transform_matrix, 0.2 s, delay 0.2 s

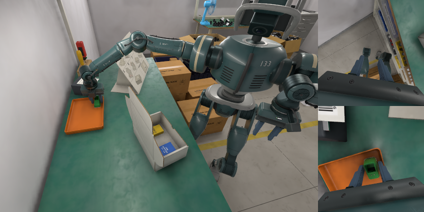R 358 -707 25, -13 -10 -99, -60 80 0, 41. L 341 124 184, -1 0 -100, 0 -100 0, 40. Base. Camera 846 -71 632, -68 -32 -66, -45 89 3
right matrix: -0.786 -0.604 -0.129 0.358 -0.596 0.797 -0.101 -0.707 0.164 -0.002 -0.987 0.025; gripper: 0.041
left matrix: 1.000 0.003 -0.010 0.341 0.003 -1.000 0.003 0.124 -0.010 -0.003 -1.000 0.184; gripper: 0.040
base: 0.000 0.000 0.000

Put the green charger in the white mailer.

right matrix: -0.786 -0.604 -0.129 0.358 -0.596 0.797 -0.102 -0.707 0.164 -0.003 -0.986 0.020; gripper: 0.037
